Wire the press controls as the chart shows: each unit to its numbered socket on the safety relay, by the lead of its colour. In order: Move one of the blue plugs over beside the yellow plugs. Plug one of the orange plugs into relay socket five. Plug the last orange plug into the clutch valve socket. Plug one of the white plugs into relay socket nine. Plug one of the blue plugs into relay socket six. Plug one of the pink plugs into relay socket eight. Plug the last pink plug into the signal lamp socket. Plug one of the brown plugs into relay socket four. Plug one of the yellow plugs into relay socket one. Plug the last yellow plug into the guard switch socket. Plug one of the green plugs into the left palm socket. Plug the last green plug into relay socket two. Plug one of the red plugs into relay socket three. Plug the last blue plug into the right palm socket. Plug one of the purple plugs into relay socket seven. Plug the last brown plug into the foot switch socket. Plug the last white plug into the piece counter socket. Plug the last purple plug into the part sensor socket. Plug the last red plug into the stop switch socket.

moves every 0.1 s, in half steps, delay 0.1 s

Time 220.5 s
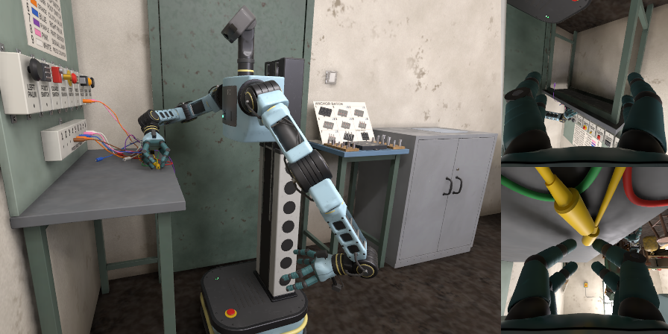C513 R415560521532568434590500544021t519482631i519519632m481519631r481481631e420519631 L540628456417539541461513409112t519566631i519434631m481434631r481566631e543544440

Rr500501500
Ri500499500m500499500
hold
Rt500496500i500503500m500502500r500498500
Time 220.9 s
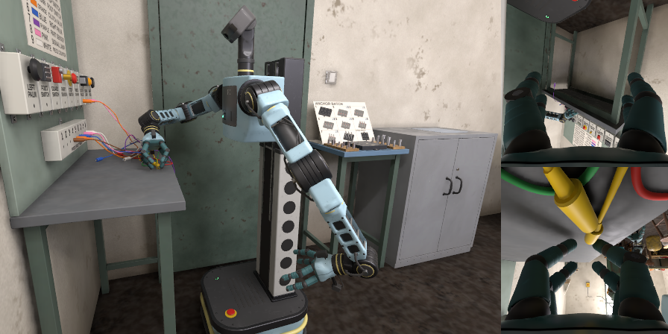C513 R414560521531567433590501543020t519483631i519518631m481519631r481481631e420519630 L540628456417539541461513409112t519566631i519434631m481434631r481566631e543544440

R505498504500502500500i500503500
R510496507499504498500
R509496516499506498500
R502498523499508498500r500499500
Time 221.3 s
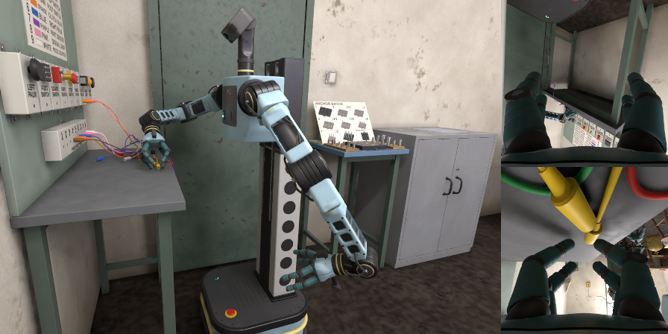C513 R415559521531567433591500542026t519479631i519521631m481520631r481480631e421518631 L540628456417539541461513409112t519566631i519434631m481434631r481566631e543544440

R494500529500510500500
R490502534500510500500
R490502531
R493504525
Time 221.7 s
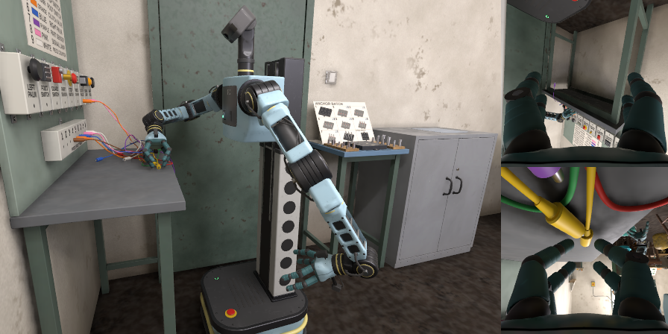C513 R414559526527567431593500537026t519479631i519521631m481521631r481479631e424516636 L540628456417539541461513409112t519566631i519434631m481434631r481566631e543544440

R496506515
R497510507
R500510503
hold
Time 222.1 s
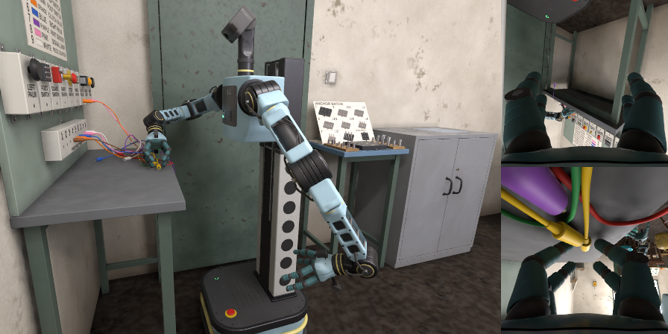C513 R413560529526567430593500536026t519479631i519521631m481521631r481479631e426516638 L540628456417539541461513409112t519566631i519434631m481434631r481566631e543544440

hold
R501502502t500504500i500496500m500496500r500504500
R503500500t500507500i500494500m500494500r500506500
R504498502t500511496i500484494m500484494r500517494
